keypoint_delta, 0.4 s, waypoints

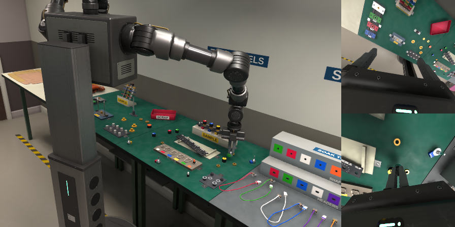R 332 718 1275, 1 100 0, 97 -1 -23, 7. L -430 257 1892, 0 100 0, 88 0 -47, 110. Base. Camera 778, 1 38 93, 100 -3 0

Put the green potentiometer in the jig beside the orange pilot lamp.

R354472478506500496493501502 L499500500501500500501500500 B500500500
